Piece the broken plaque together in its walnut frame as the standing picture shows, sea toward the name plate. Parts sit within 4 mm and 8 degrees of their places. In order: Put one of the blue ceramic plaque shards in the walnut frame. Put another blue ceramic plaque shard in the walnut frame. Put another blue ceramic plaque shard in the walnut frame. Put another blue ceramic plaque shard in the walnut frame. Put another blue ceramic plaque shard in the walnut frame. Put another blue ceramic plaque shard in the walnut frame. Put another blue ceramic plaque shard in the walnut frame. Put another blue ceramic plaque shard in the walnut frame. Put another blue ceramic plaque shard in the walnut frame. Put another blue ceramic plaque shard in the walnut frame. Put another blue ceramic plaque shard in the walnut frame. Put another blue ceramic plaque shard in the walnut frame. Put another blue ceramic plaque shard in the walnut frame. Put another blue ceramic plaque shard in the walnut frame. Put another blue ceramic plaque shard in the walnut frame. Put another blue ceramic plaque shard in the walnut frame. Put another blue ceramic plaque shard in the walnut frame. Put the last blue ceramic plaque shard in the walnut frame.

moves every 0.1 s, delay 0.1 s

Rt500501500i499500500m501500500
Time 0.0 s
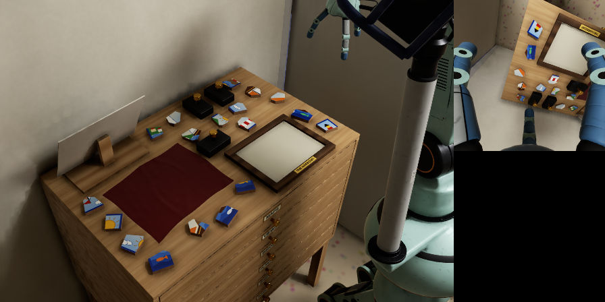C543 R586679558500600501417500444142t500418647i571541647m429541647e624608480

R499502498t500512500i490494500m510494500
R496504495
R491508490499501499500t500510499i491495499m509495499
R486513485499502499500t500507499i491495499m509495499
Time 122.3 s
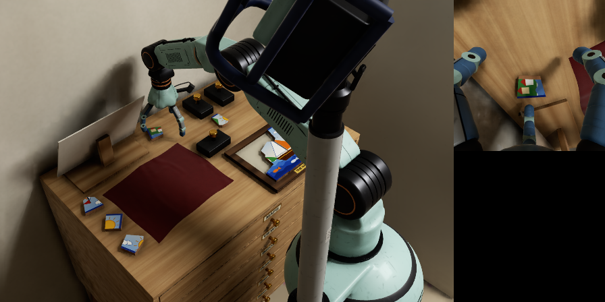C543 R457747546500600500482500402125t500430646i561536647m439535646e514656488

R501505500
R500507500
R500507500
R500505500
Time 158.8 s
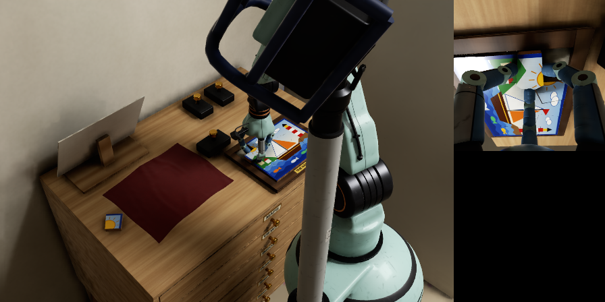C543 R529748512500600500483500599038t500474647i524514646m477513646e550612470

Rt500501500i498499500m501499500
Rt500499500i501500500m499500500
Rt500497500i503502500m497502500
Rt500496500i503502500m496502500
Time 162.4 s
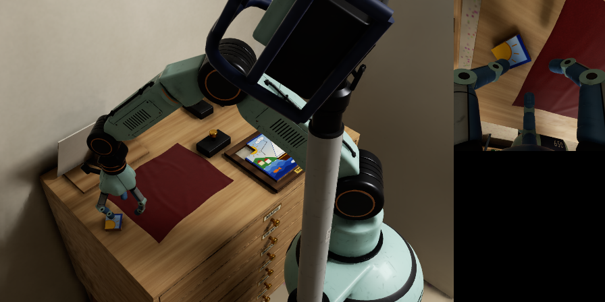C543 R435745455500600500578500562061t500461647i533519647m467519646e504632443

R490504494500504500500
R496502498
R499500500500500501500
R500500500
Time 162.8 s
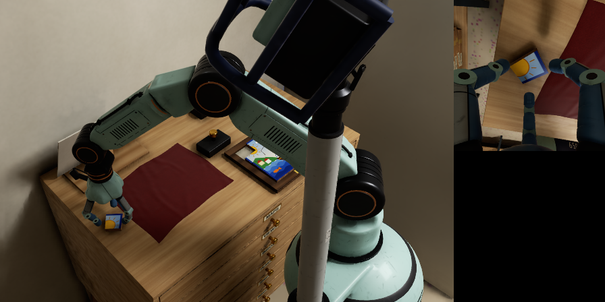C543 R429746451501600500583499556061t500461647i533519647m467519646e500636441

hold
R500501500
R500505500
R500509501
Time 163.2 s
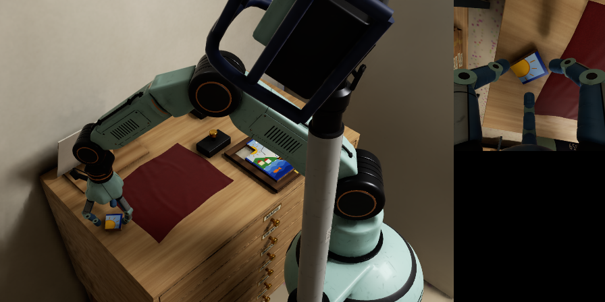C543 R429747451500600500582500557061t500461647i533519647m467519646e501636441

R500511501
R500511500
R500509500
R500506500
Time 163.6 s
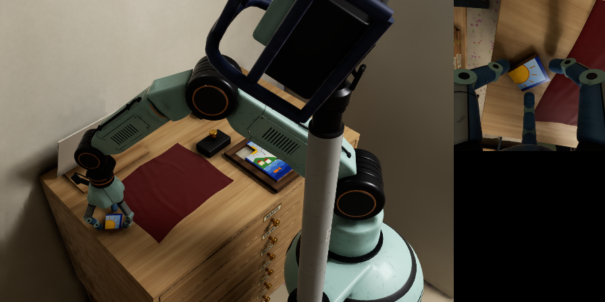C543 R429751451500600500582500557061t500461647i533519647m467519646e499638442

hold
hold
Rt500507500i494497500m505497500
Rt500513500i489494500m510494500
Rt500513500i489494500m510494500
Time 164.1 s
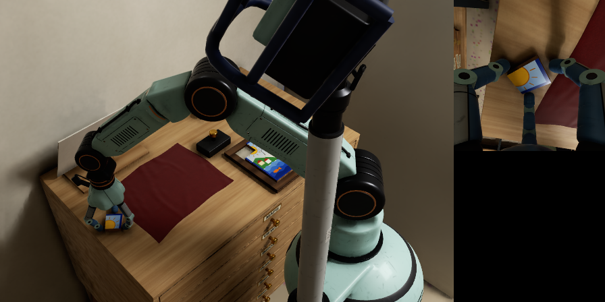C543 R429752451500600500582500557059t500463647i533519647m467518646e498639442

Rt500513499i489493499m507496500
Rt500503498i496497498m504498498
Rt500506497i493495496m508495496
Rm509494496
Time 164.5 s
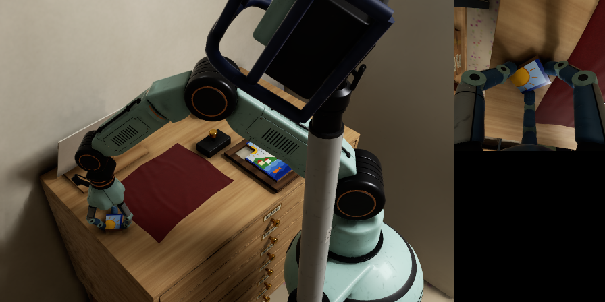C543 R429752451500600500582500557046t500471648i526516648m472517648e499639442

Ri494497497m507494497
Ri495497498m506494498
hold
hold
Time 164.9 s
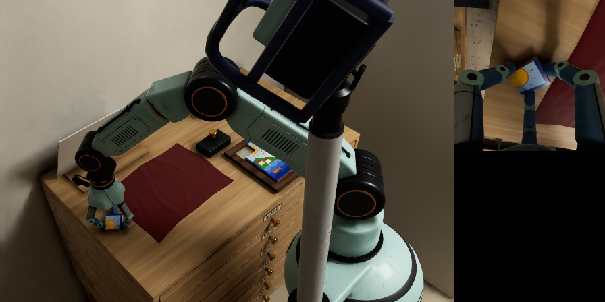C543 R429752451500600500582500557045t500470647i525515646m472517646e499639442

R500495500
R501489501500499500500
R506484504500496500500
R513481510500491500500
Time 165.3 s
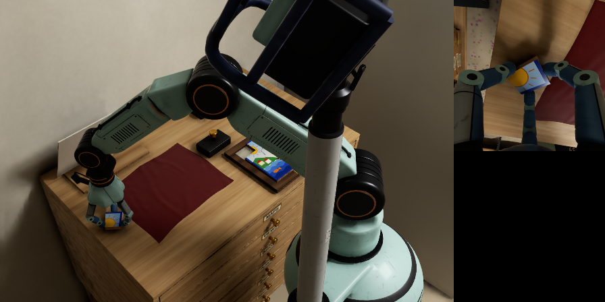C543 R429749451500600500582500558045t500470647i525515646m472516647e499638442

R525482519500482500500
R536486527499473500500
R545492533499467500500
R550498537500464499500i495498499m506493498
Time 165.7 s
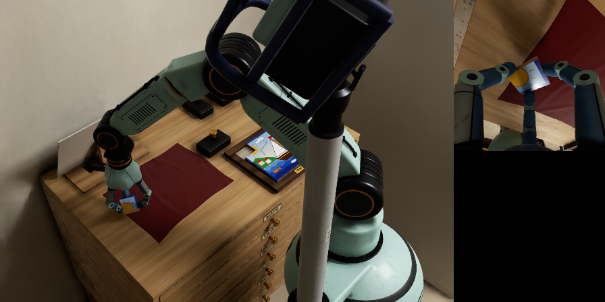C543 R442742461499600500559501581045t500470647i525515646m472516647e508628445

R551500538500463499500
R552499538500462500500
R552499538500461500500
R551500538500461499500
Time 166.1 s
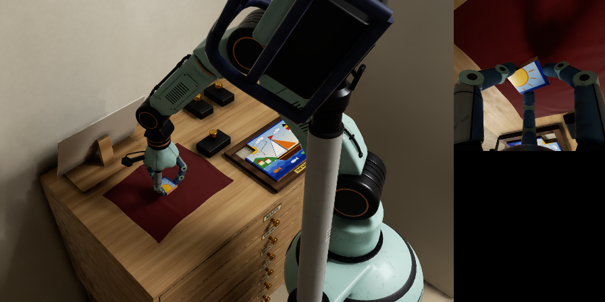C543 R465742477499600500507500600045t500470647i525516646m471516647e520620452

R552500539500461499500
R551499538500462499500
R552500538500462500500
R551500538500462500500
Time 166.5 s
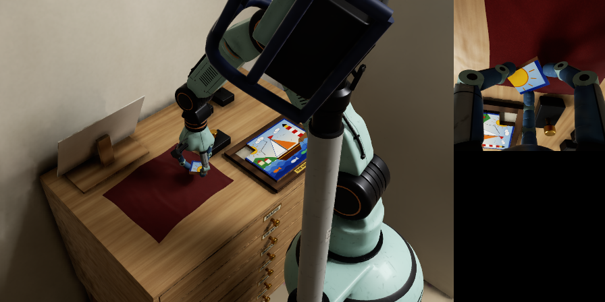C543 R488742494499600500450500587045t500470647i524516646m471516647e532615459

R550501538501462499500i497497499
R550502538501462499500
R544504533500467499500
R535505527500474499500
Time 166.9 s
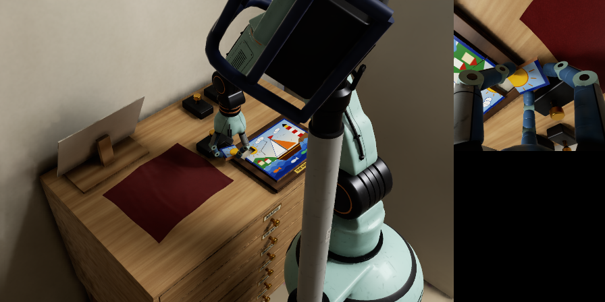C543 R510743510499600500412500547045t500470647i525515646m471516647e542613466

R523505518501483499500
R511503509501491500500
R504501503
R501500501500499499500
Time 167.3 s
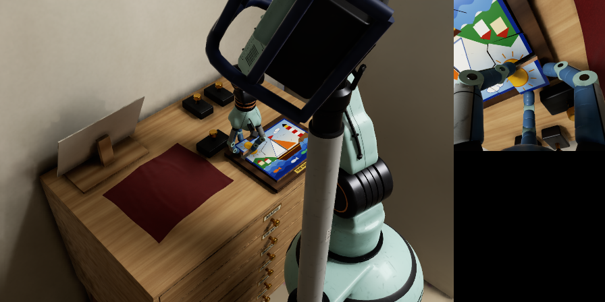C543 R519745517499600500403499526045t500470647i525515646m472516647e546614470

hold
hold
R499503500500499500500
R500505499500497500500
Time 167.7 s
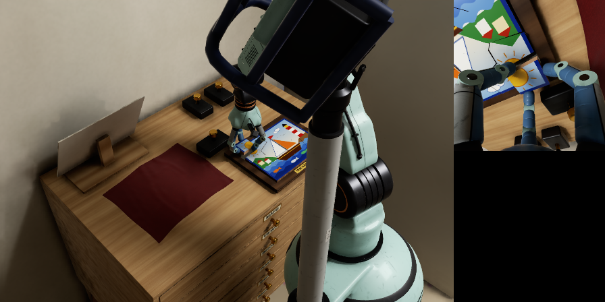C543 R519745517500600500403500526045t500470647i525515646m472516647e546614471

R500506499
R500506500
R502504500
R504501500
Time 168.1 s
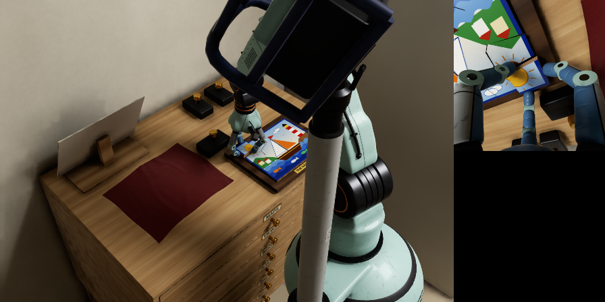C543 R519748517500600500403500523045t500470647i525515646m471516647e545616472

hold
Rt500505498i498498499m505495498
Rt500502500i499499500m502498500
Rt500499500i501500500m499501500
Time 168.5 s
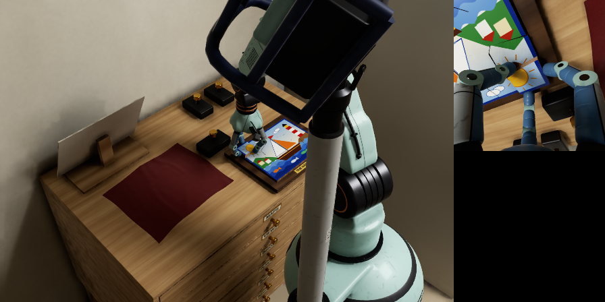C543 R520748517500600500403500523046t500470647i525515646m471516647e545615472

Rt500497500i503502500m497501500
Rt500495500i505503500m496502500
Rt500493500i505502500m496502500
Rt500494500m500501500
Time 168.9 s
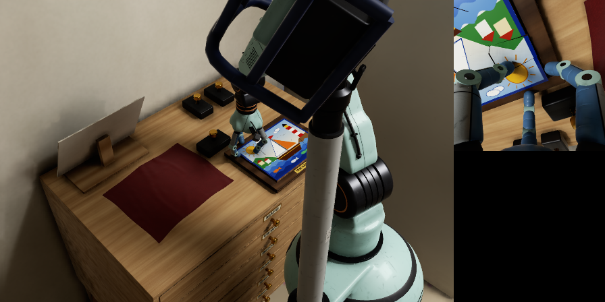C543 R520748517500600500403500523055t500466647i529518647m468518647e545615472

hold
hold
Rt500501500
Rt500502500
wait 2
R500496500
R500491500
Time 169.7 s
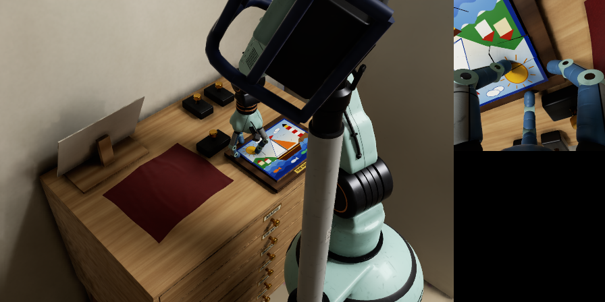C543 R520748517500600500403500523057t500464647i531518647m468519647e545615472

R500485500
R501480498t500495500i505503500m496502500
R504472493t500493500i507503500m494503500
R509468486i506503500
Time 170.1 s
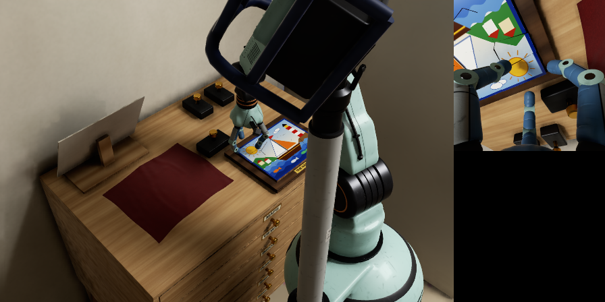C543 R520741517500600500403500523058t500463647i532519647m468519647e548612468

R514464478
R516463473i501501500
R515464474
R513466478
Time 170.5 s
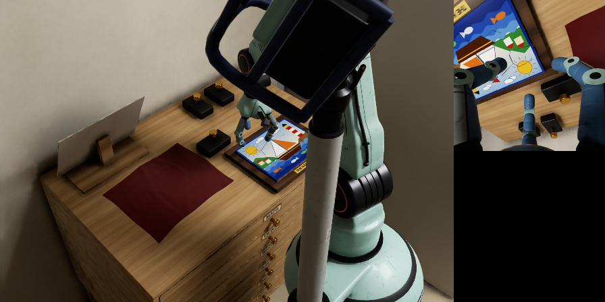C543 R525726508500600500403500523070t500457647i537521647m463521647e556604453

R508472486
R504479493
R501489498
hold
